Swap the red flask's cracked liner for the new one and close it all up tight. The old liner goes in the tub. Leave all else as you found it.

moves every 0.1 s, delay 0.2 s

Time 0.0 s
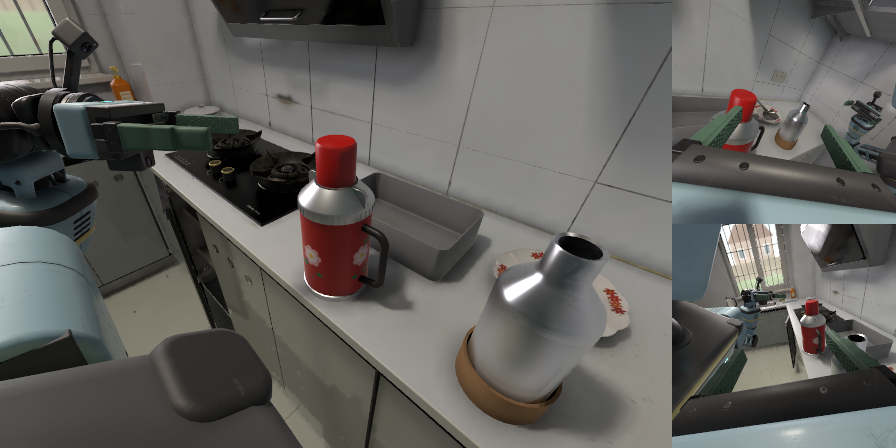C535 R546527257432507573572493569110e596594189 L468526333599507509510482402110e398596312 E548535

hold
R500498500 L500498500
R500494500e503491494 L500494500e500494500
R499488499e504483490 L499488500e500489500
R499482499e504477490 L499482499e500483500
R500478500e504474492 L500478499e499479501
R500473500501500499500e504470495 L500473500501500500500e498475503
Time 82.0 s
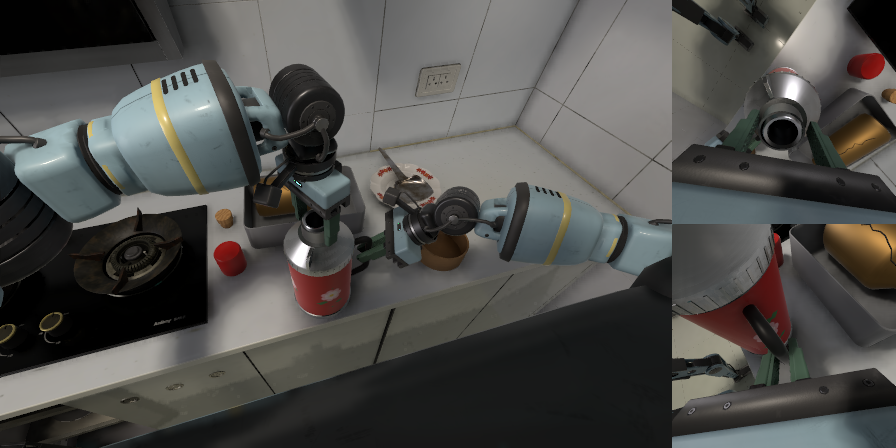C549 R512630339429570506509500600014e616576298 L489596331500600500432499573068e424545290 E484549

L500500500500478500500
L500500500500458500500
L500500500500449500500
L500500500500447500500
L500500500500447500500
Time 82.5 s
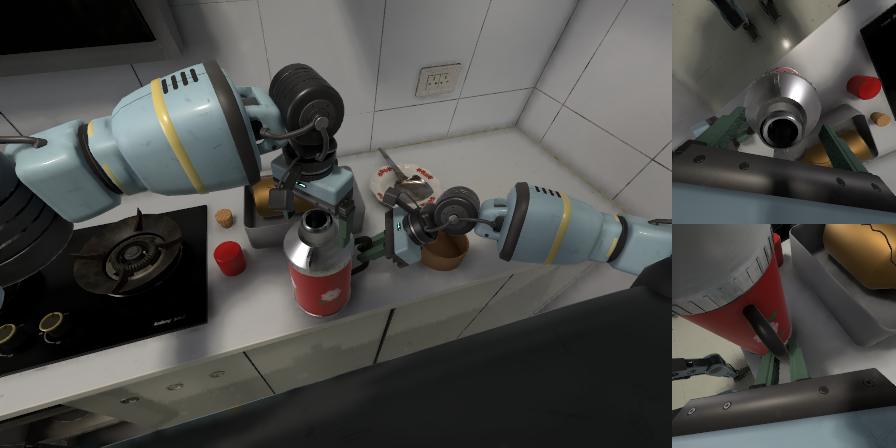C549 R512630339429570506509500600014e616576298 L490596331500600500407500537104e424545290 E484549

L500500500500447500500
L500500500499447500500
L500500500499447500500
L500500500500447501500
L500500499500447501500
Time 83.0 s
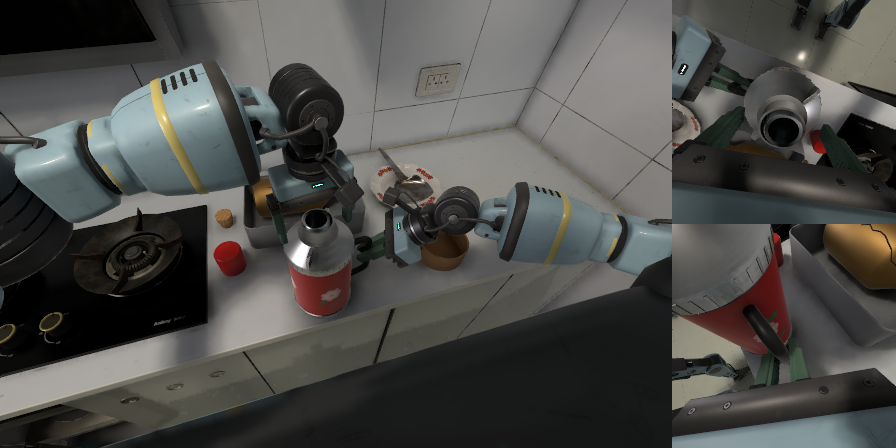C549 R512630339429570506509500600014e616576298 L490596331500600500419500441104e425545290 E484549

L500499500500447500500
L500499500500447500500
L500500500500447500500
L500500500500447500500
L500500500500447501500
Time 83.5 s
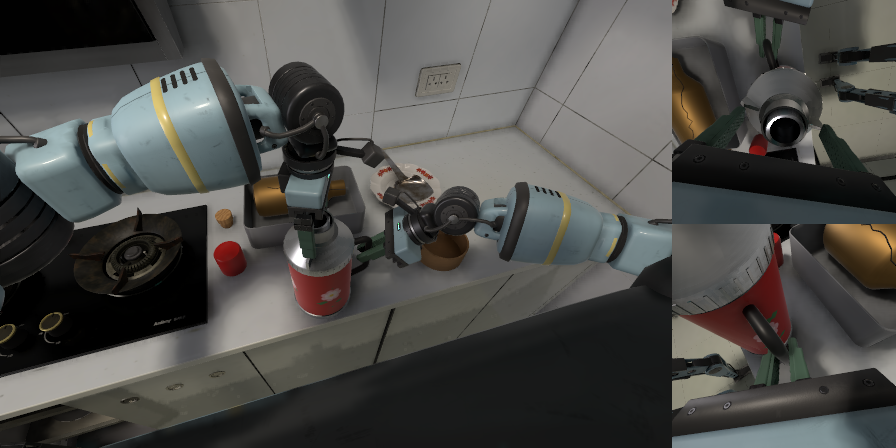C549 R512630339429570506509500600014e616576298 L490596331500600500518500402104e425545290 E484549

L500500500500447501500e501496500
L500500500500447500500
L500500500500447500500
L500500499500447500500
L500500499500447500500
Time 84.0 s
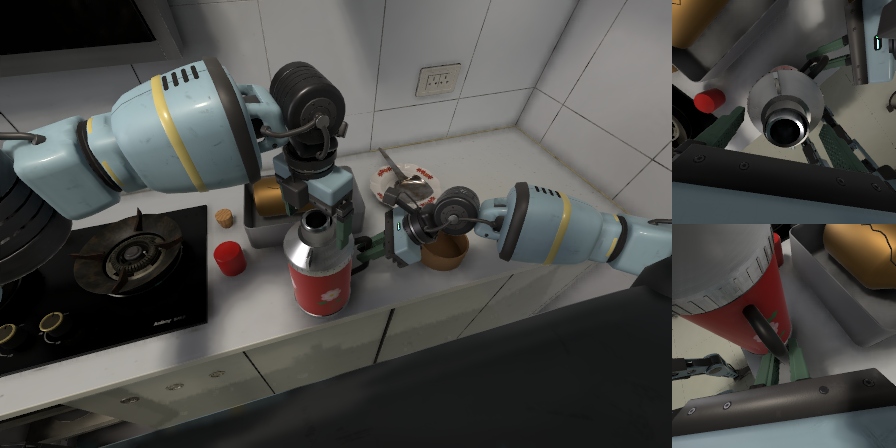C549 R511630340429570506509500600014e616576298 L490596332500600500589500454104e425544290 E484549

L500500500500447500500
L500500500499447500500
L500500500499447500500
L500500500500447501500
L500500500500447501500
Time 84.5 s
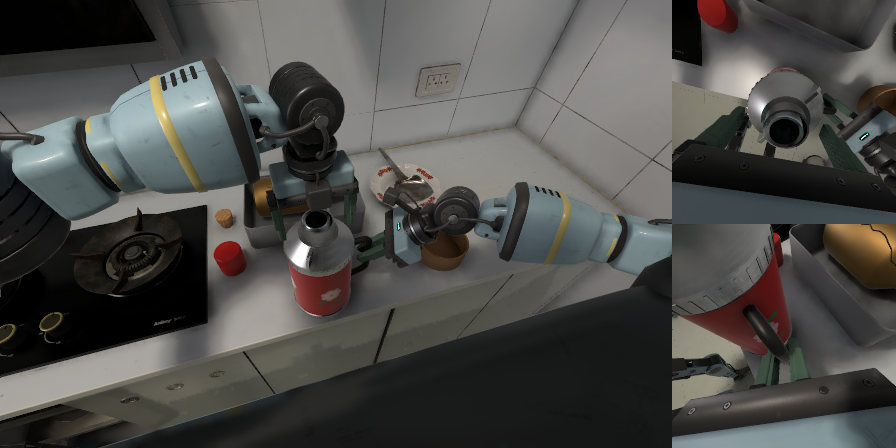C549 R512630340429570506509500600014e616576298 L490596331500600500586500550104e424545290 E484549

L500499500500447500500
L499499500500447500500
L500500500500451500500
L501504499500470500500
L501509499500490500500
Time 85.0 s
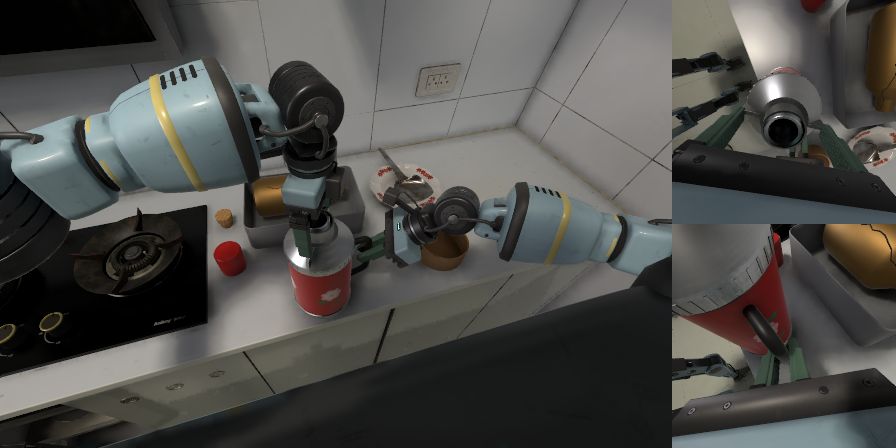C549 R512630340429570506509500600014e616576298 L490596332500600500495500600104e424544290 E484549

L501510499
L501509499500504500500
L501505500500521500500
L501502500500539500500
L500500500500548500500
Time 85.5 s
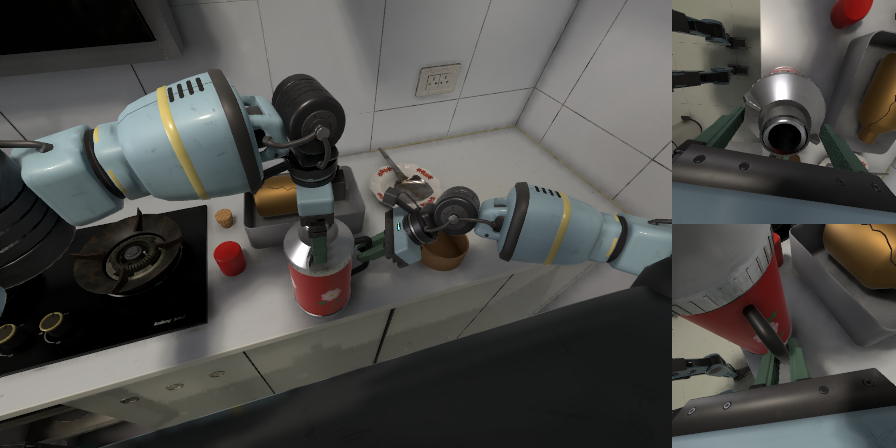C549 R512630339429570506509500600014e616576298 L490600331500600500493500600104e425546290 E484549

L500500500500550500500
L501500500500550500500
L501500499500550499500
L500500499500550499500
L500501500500549500500
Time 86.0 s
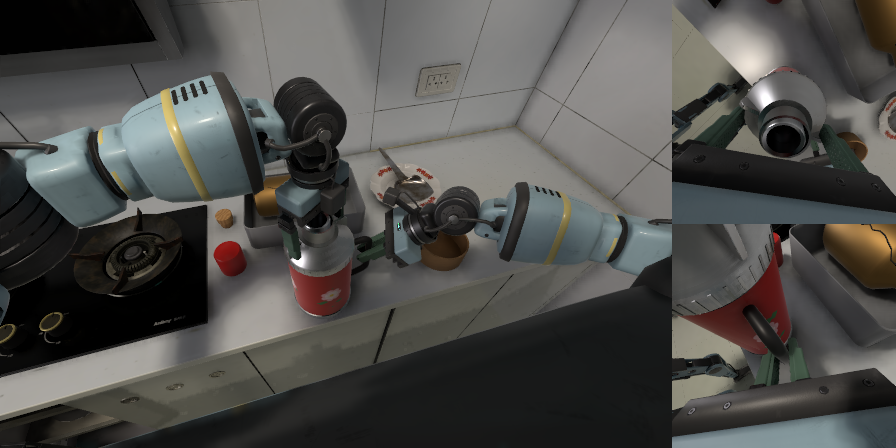C549 R512630339429570506509500600014e616576298 L490600331500600500574500567104e425546291 E484549

L500501500500549500500
L500500499500550500500
L500500499500550499500
L500500500500550499500
L500500500500550499500
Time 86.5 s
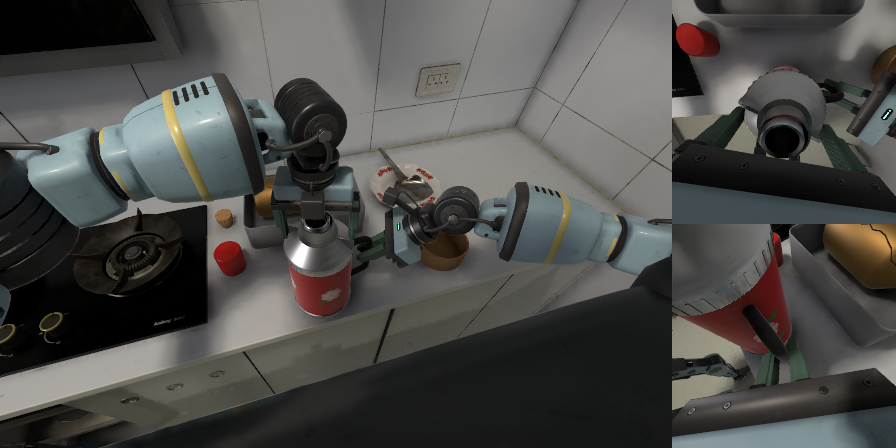C549 R512630339429570506509500600014e616576298 L490600331500600500598500479104e425547291 E484549

L500500500501549500500
L499500500501549500500
L499500500500550500500
L499500500500550500500
L500500500500550499500
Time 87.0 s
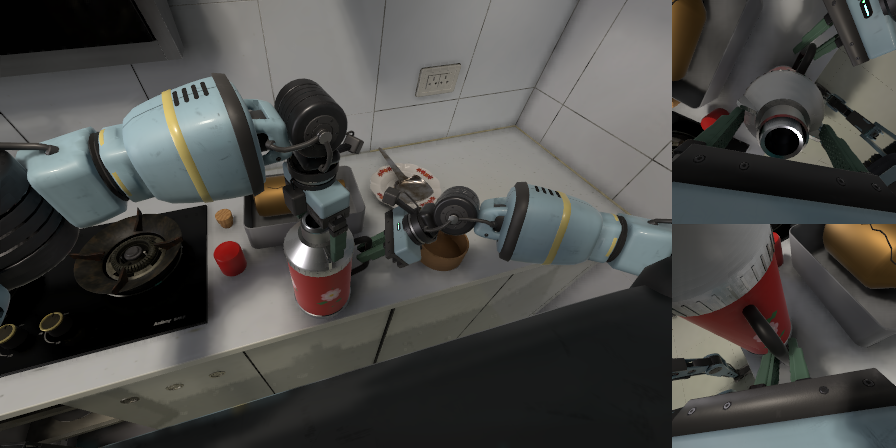C549 R512630340429570506509501600014e616576299 L490600331500600500541500409104e425547291 E484549

L500500500500549499500
L500500500500548500500
L500500500500541500500
L501500500500531500500
L501500499500518500500
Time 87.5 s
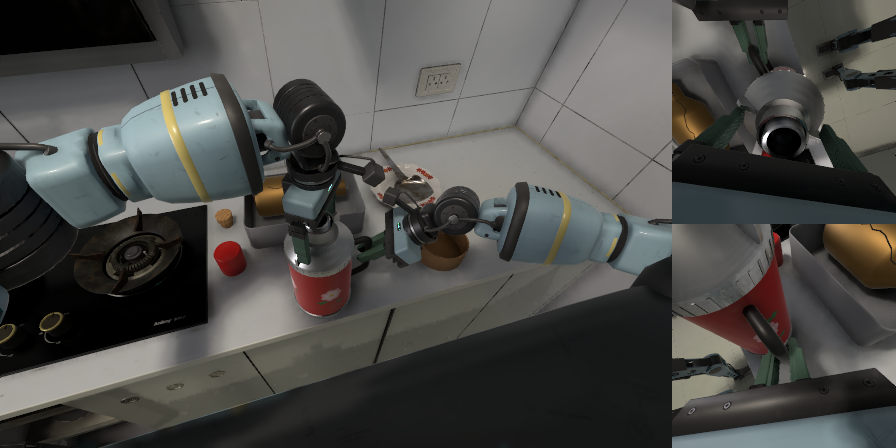C549 R512630339429570506510501600014e616576298 L490601331500600500447500415105e425546291 E484549

hold
hold
L501500498499509499500
L501500498499515499500
L502501497499513499500
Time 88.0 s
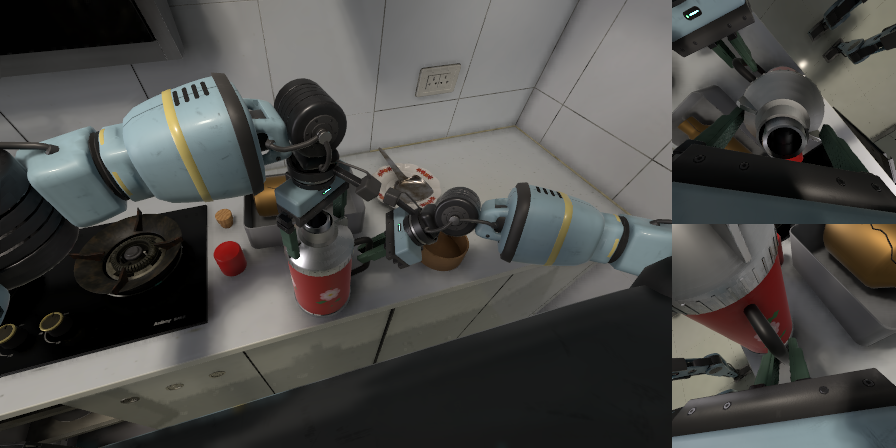C549 R512630339429570506509500600014e616576298 L490600332500600500434500425105e425546291 E484549

L503501495
L503501495499507500500
hold
L503501495499505499500
L502501494498498499500
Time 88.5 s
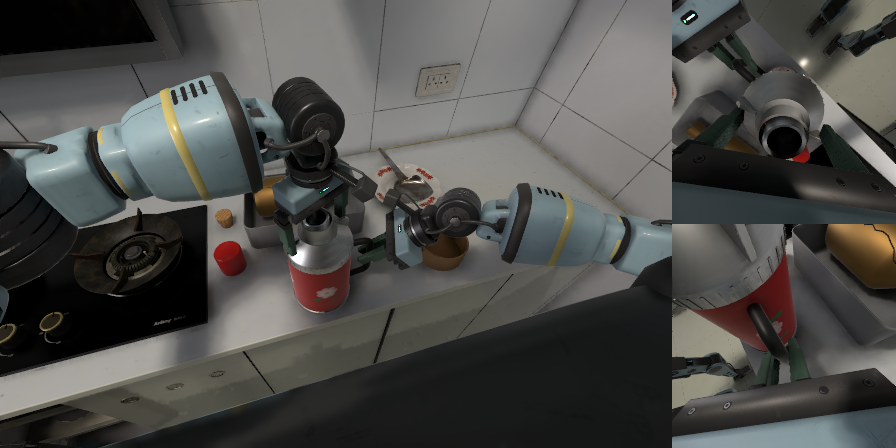C549 R512630338429570506509500600014e616576298 L490600333499600501430500428105e425546291 E484549

L502500495498492499500
L502494496499494500500
L501486498499498500500
L502473499
L501466499
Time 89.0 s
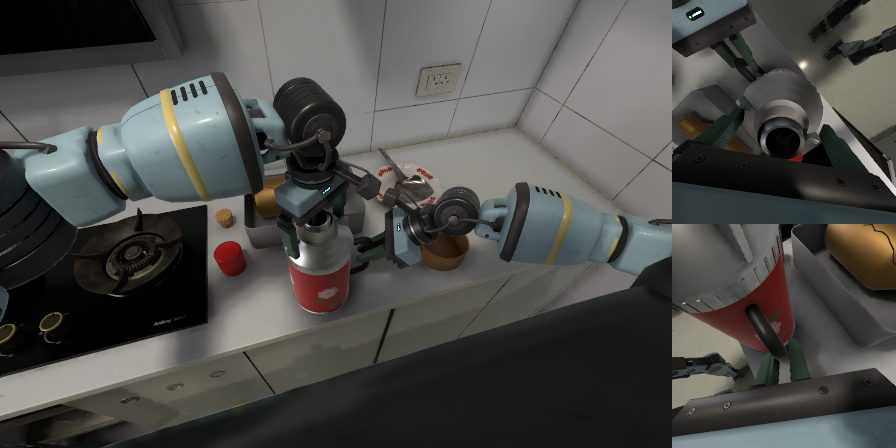C549 R512630339429570506509500600014e616576298 L490598331499600500438500421105e425545290 E484549

L500472500
L500482500500498500500
L500491500500483500500
L499497500500468500500
L499500500500461500500
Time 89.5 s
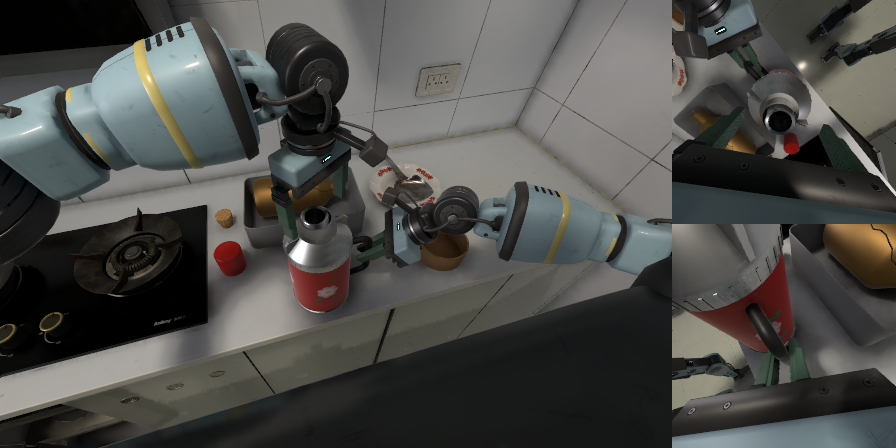C549 R512630340429571506509500600014e616576299 L490585331500600500441500419104e426538290 E484549

L500500500500460500500
L500500500500460500500
L499500501500463500472
L494501504501475499500
L487502508502487498500
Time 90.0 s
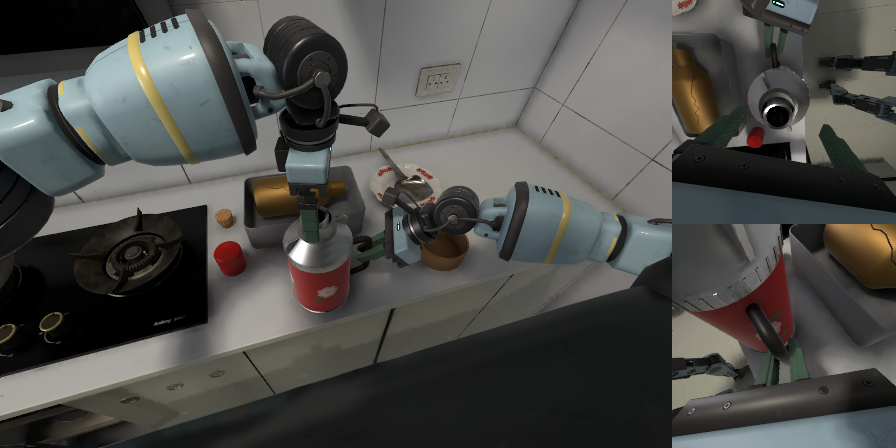C549 R512630339429571506509500600014e616576299 L490585331500600500517500402095e425538290 E484549

L477503515504490496500
L468503521506489494500
L463504523506487493500
L463505523506486493500
L464507523507486493500
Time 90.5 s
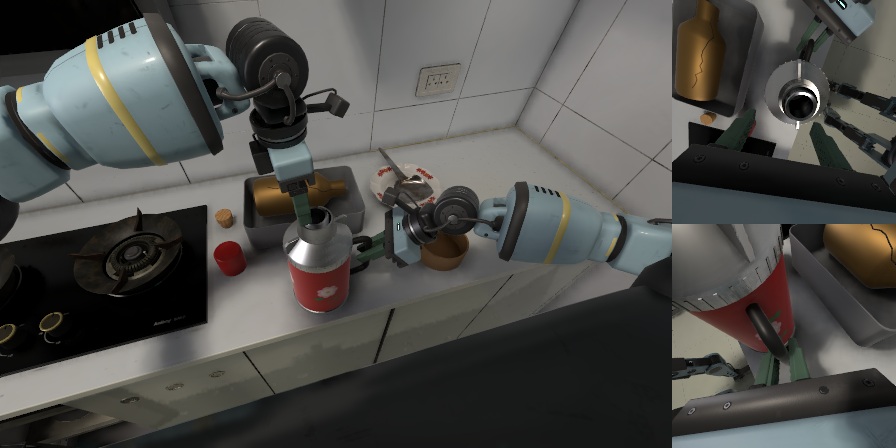C549 R512630339429571506509500600014e616576299 L478586339507599508539505408076e412540287 E484549

L465511523507486493500
L466515522507486493500
L467518521507486494500
L469522519507486494500
L470525518507486493500e481515487
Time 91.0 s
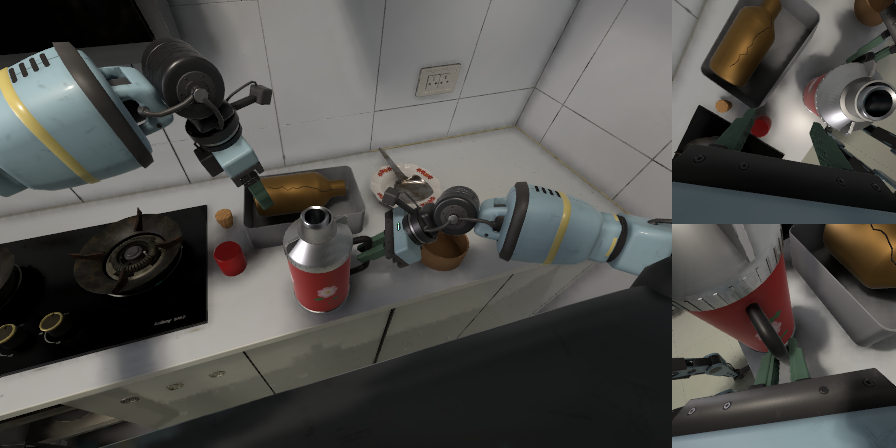C549 R512630339429570506509500600014e616576299 L458592351516596524563509423076e398547280 E484549

L471528518507487493500
L471529518507486493500
L471531518506486493500
L471529518507486493500
L471529518507486493500
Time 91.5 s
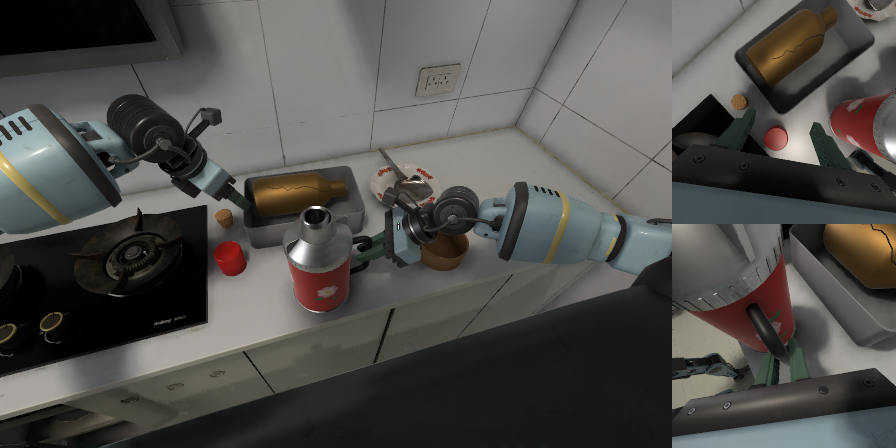C549 R512630340429570506509500600014e616576299 L440609362519589542584508446076e389557274 E484549

L471529518507486493500
L471529518507486494500
L473527516506487494500
L479520512505490495500
L486513508504494497500
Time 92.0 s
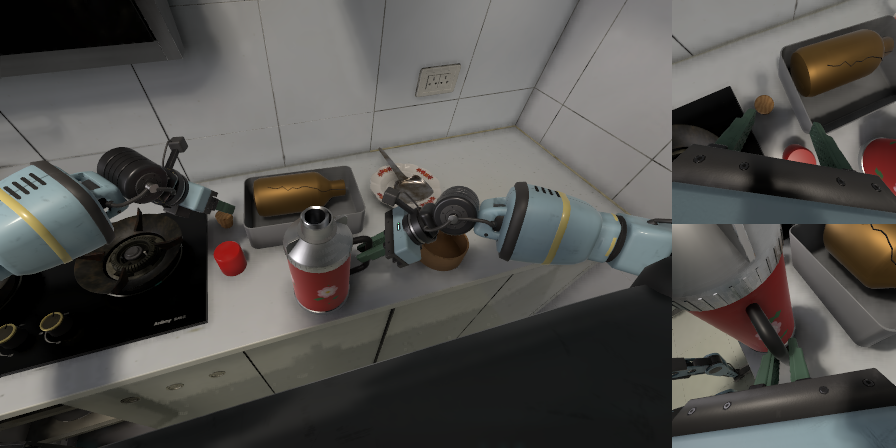C549 R512630340429570506509500600014e616576299 L425624371517581556595503468076e388569269 E484549

L494506504502497499500
hold
hold
L500500500
hold
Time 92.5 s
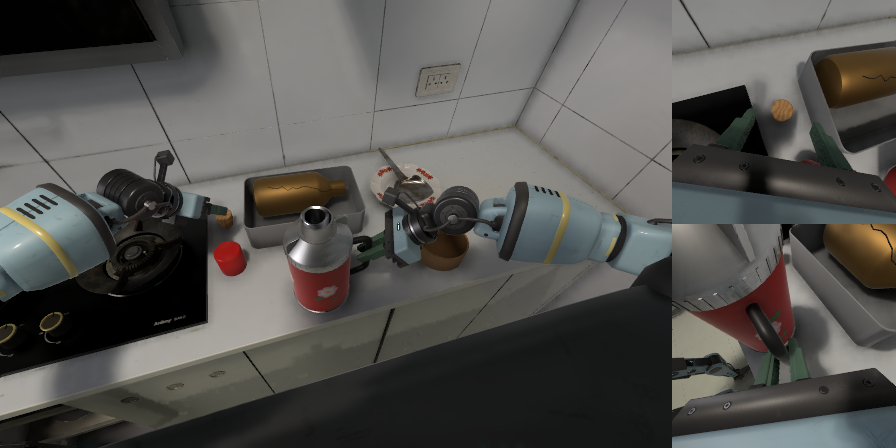C549 R512630340429570506509500600014e616576299 L420629374515578561597500476076e388571268 E484549

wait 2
L501505504
L502512508
L503519512
L503523516
L504525517
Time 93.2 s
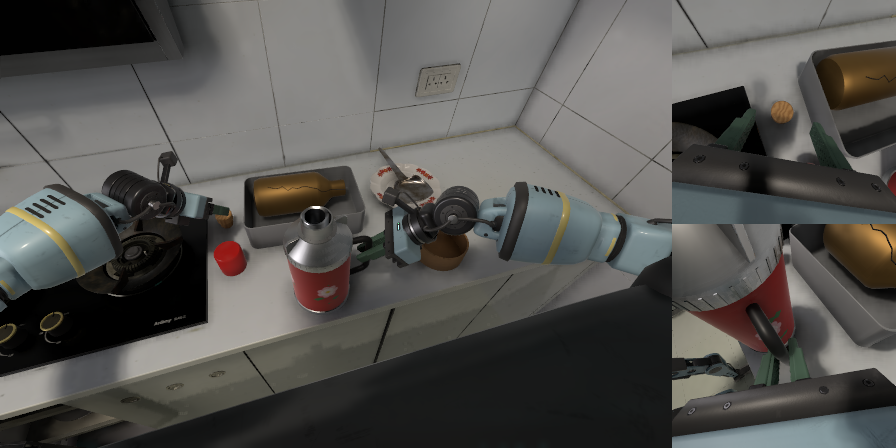C549 R512630340429570506509500600014e616576299 L420632376516578561597500475076e393573271 E484549

L504523516
L502519513
L501513510501500500460
L501507506501500500460
L500503502500499500460
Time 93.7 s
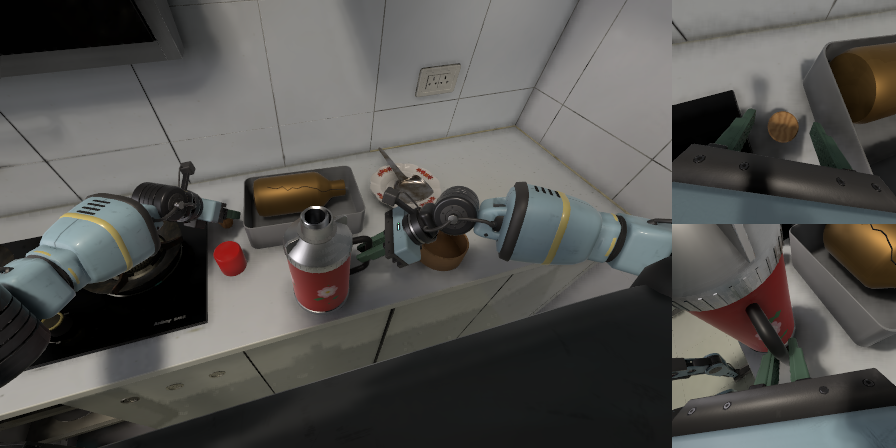C549 R511630340429570506509500600014e616576299 L422645385516578561597500475074e408579278 E484549

L500501500500499500460
L500500500500500500460
L500500500500500500490
L500500500500500500490
L500500500500500500490
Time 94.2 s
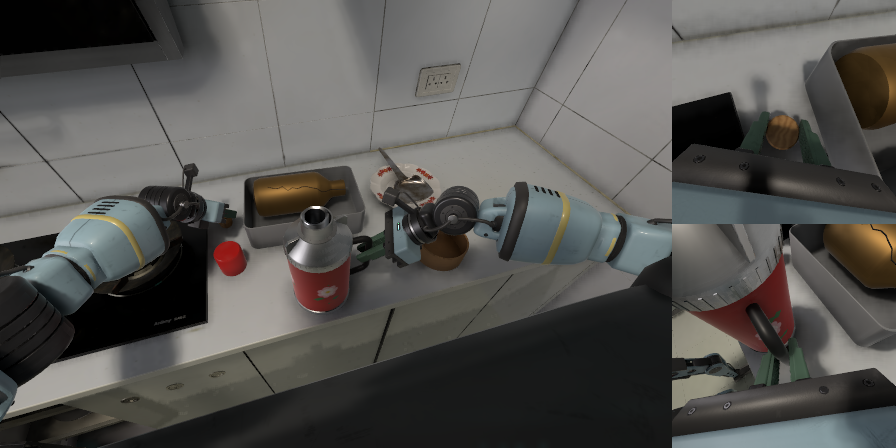C549 R512630340429570506509500600014e616576299 L422645385516578561597500476041e409579278 E484549

hold
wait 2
L500492500
L500481500
L500468500
L499460499
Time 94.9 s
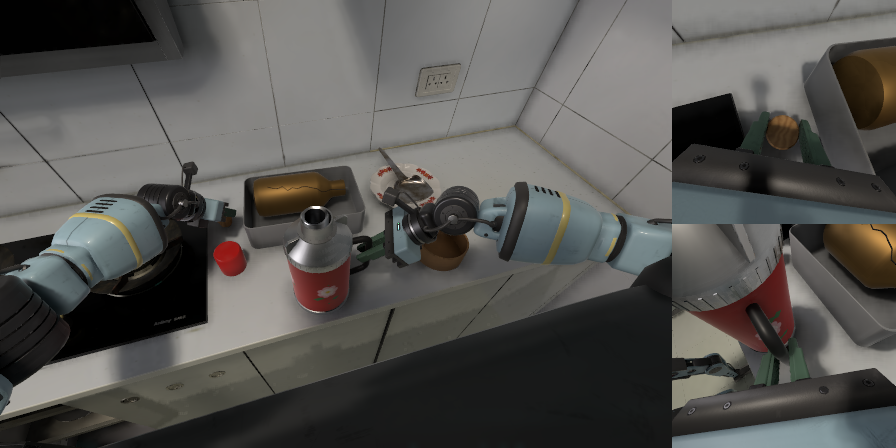C549 R512630340429570506509500600014e616576299 L423641385515578561597500476041e407577278 E484549

L499456499
L501456499
L507458495500501500500
L515462489
L525468482499501500500
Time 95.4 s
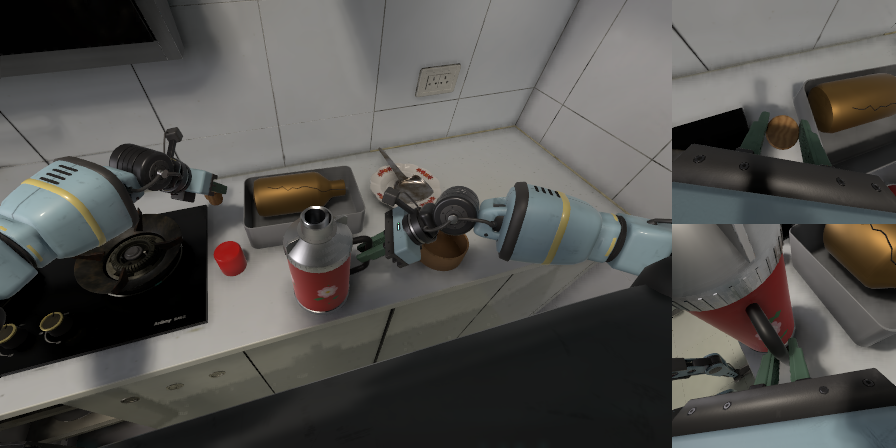C549 R512630340429570506509500600014e616576299 L424618384516577561597500475041e396566276 E484549

L532472477499502500500e487483495
L536474474
L536474473500502500500
L536474474
L536473474499502500500
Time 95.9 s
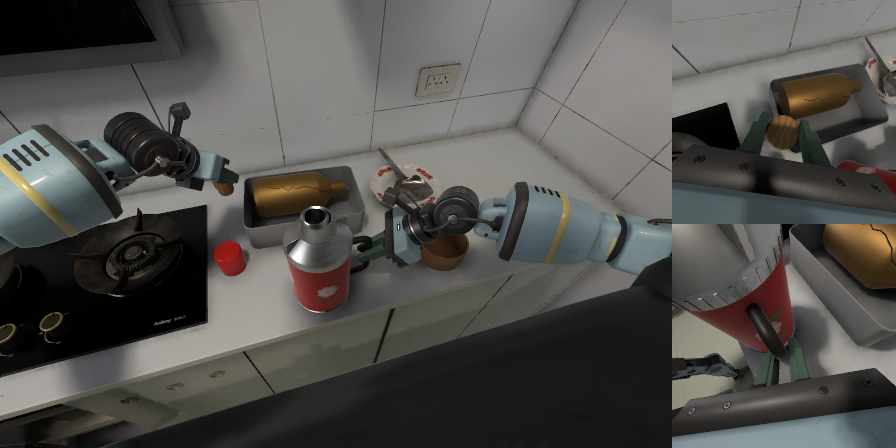C549 R512630340429570506509500600014e616576299 L443600371517577561596500473041e390558274 E484549

L537473474499502500500
L536475474500502500500
L534477472500502500500
L533480469
L531483466500502500500e505488504
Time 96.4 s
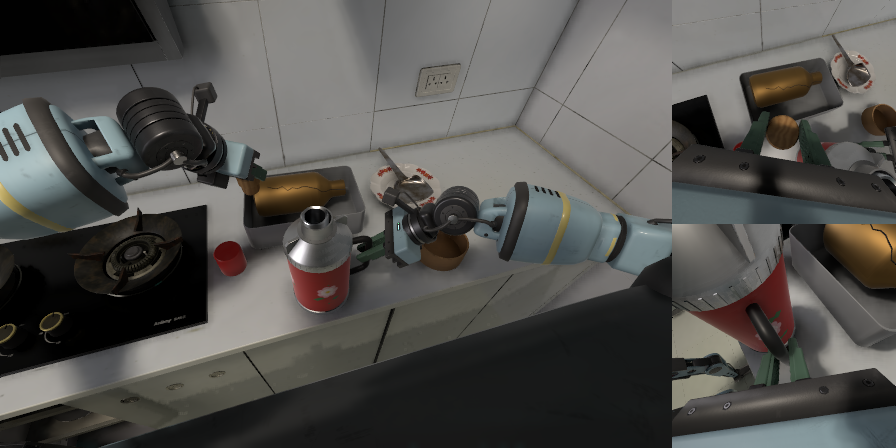C549 R512630340429570506509500600014e616576299 L463586356519578560595500470041e391552276 E484549

L530486463
L528490460499502500500
L526494458499502500500
L525495457
L523495458500501500500e510493507
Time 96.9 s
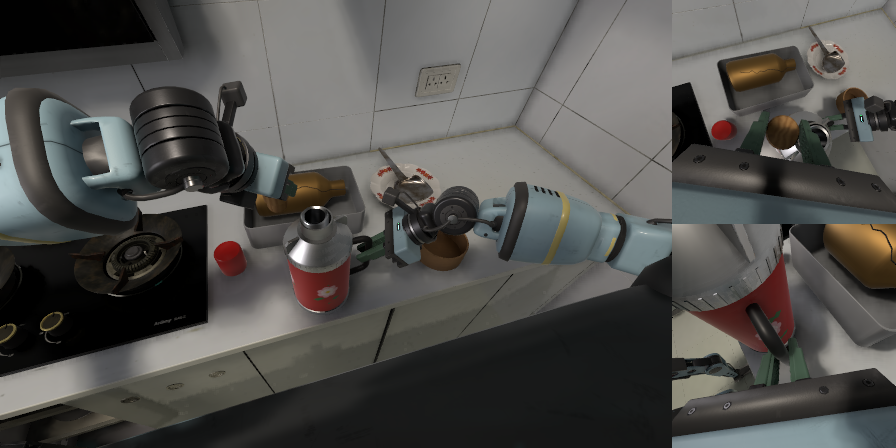C549 R511630340429570506509500600014e616576299 L479580334521577560594500467041e394548278 E484549

L518497467500502500500
L512498479
L506499491
L502500497
hold
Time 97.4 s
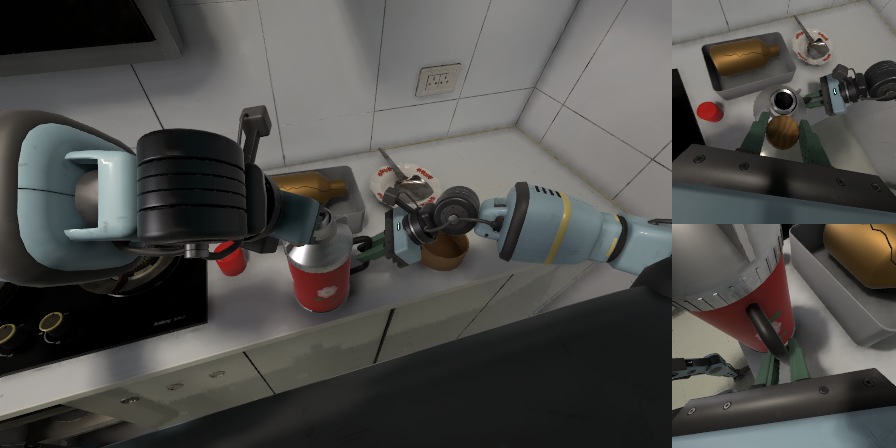C549 R512630339429570506509500600014e616576298 L486579321522577559594500465041e398546281 E484549

hold
hold
L501500506
L503501512
L505502517
L506502520
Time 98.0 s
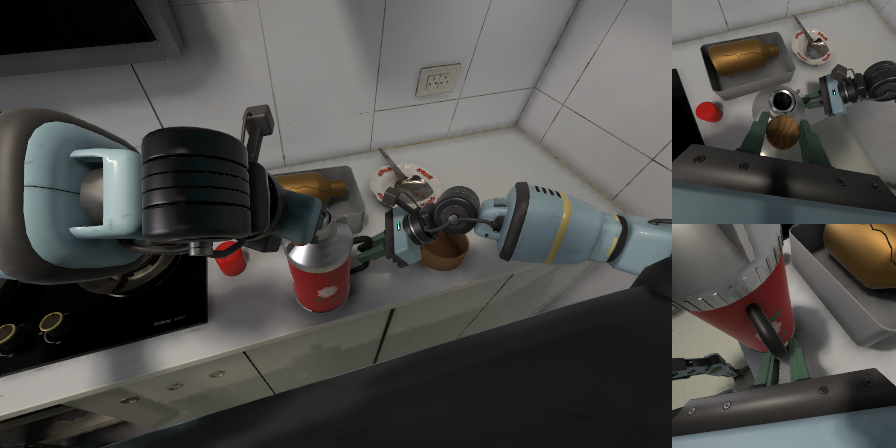C549 R512630339429570506509500600014e616576299 L487579325522578559594500465041e399546281 E484549

L507501522
L506501521500500500500
L505501518
L504502513
L502505507
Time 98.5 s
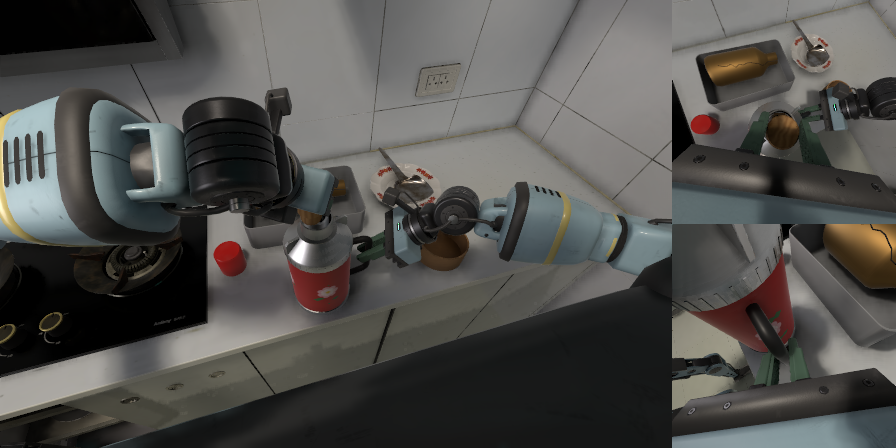C549 R512630339429570506509500600014e616576298 L490580335522578559594500465041e404547284 E484549

L501510502
L500512500
L500511499
L500507499
hold
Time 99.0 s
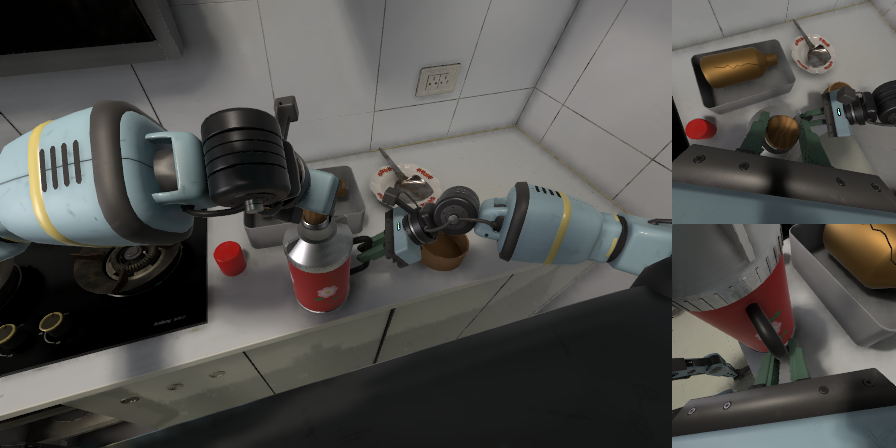C549 R512630339429570506509500600014e616576299 L491584337522577559594500465041e405550284 E484549

hold
L500503500499500500512
hold
hold
hold
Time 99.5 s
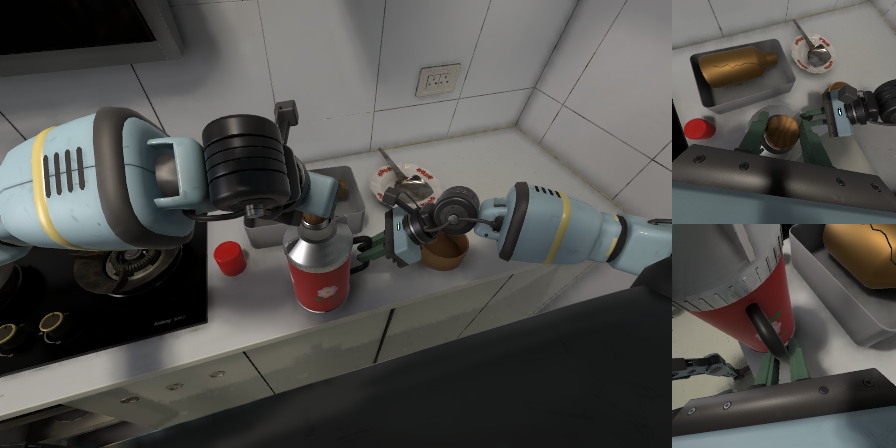C549 R512630339429570506509500600014e616576298 L491585337522578559594500465053e405550284 E484549

L499496499
L498491497e499491499
L498487497
L498486497
L499490497
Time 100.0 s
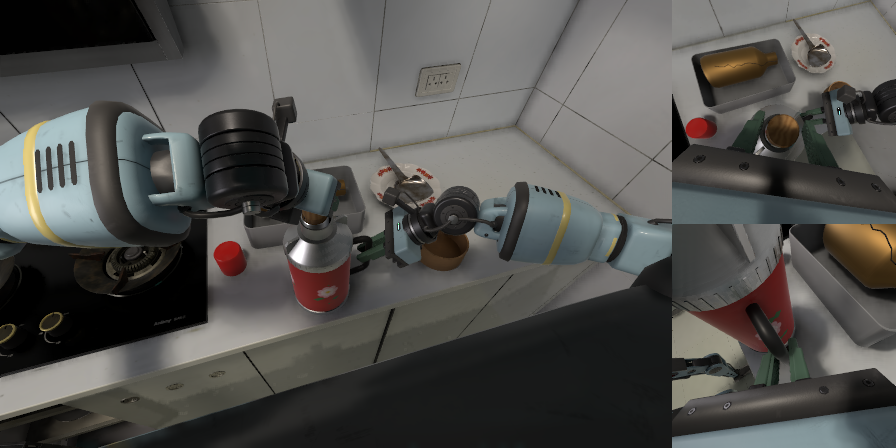C549 R511630340429570506509500600014e616576299 L490582336522578559594500465053e404548284 E484549

hold
L500499499
L499500500500500500467
hold
hold
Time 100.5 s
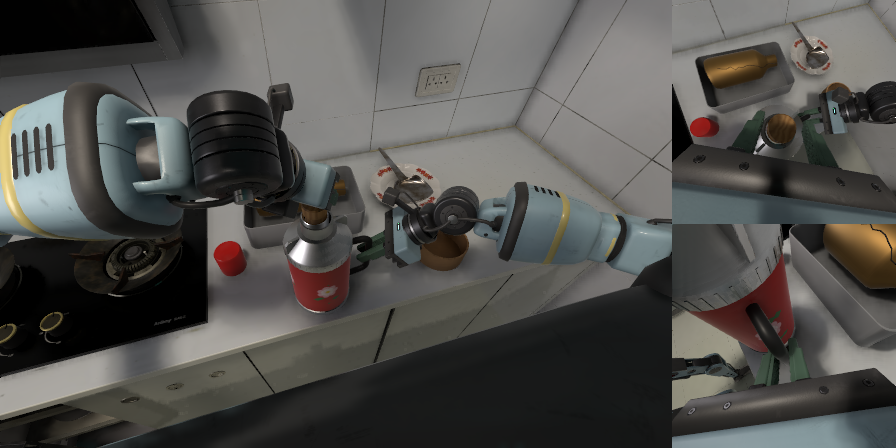C549 R511630340429570506509500600014e616576299 L490579335522578559594500465048e404546284 E484549

hold
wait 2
L500501500
L500505500
L500510499
L500513499
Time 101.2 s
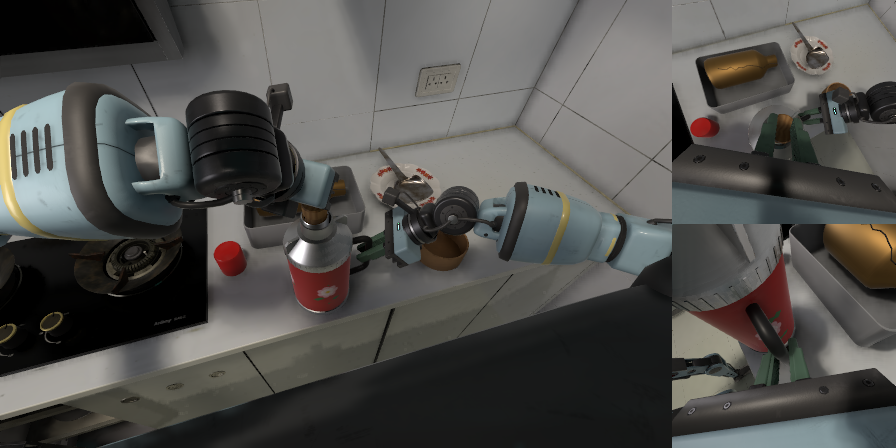C549 R512630340429570506509500600014e616576299 L490580335522578559594500465020e404547284 E484549

L501518500
L501519500
L500519500
L500520500
hold
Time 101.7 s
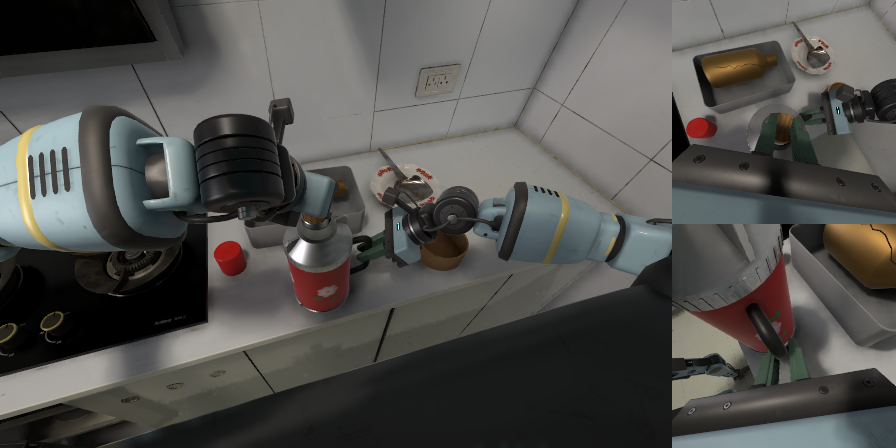C549 R512631340429570506509500600014e615576299 L490583336523576561594500465020e403550284 E484549

hold
L500511500
L499502501496500501540
L492491502497500501540
L481482503499499501540
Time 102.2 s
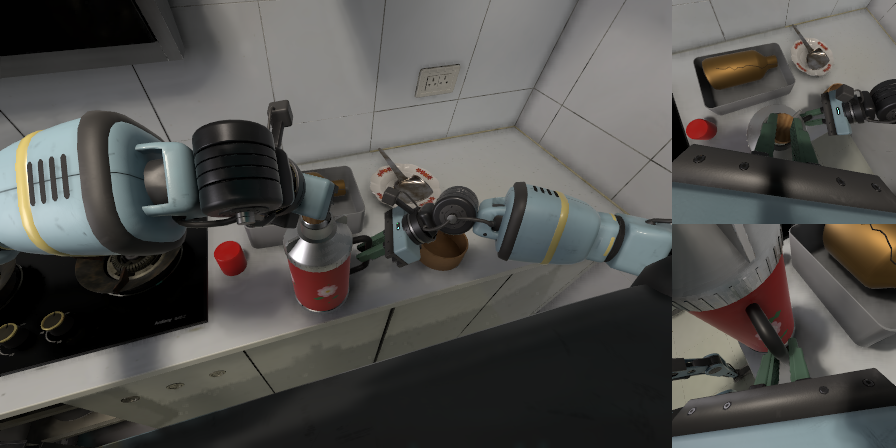C549 R511630340429570506509500600014e615576299 L490583335522577560594500465021e403549283 E484549

L466485505501499500540e474489485
L453497507501499499540
L449507508501498499531
L451512507502498499500
L457518506502498499500
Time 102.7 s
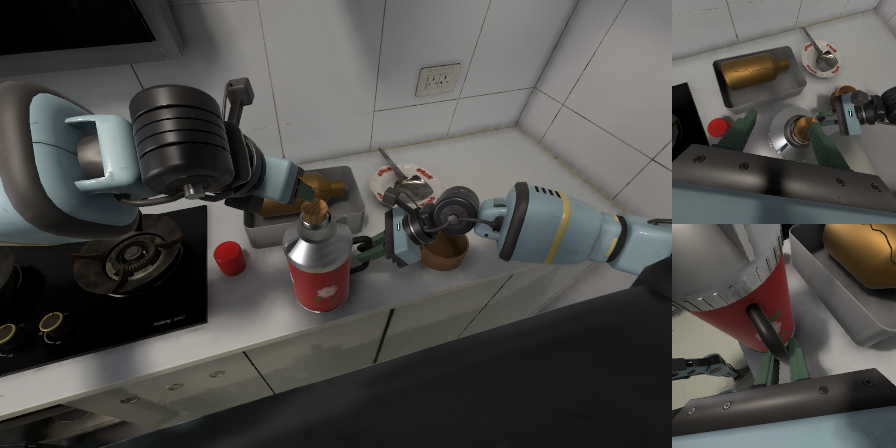C549 R512630340429570506509500600014e616576298 L472579338521576561594500467087e388548274 E484549

L462525505
L468534504501498500500e481516478
L472541504502498500500e485519480
L476546502502498499500e489523481
L478549501502498499500e492525482
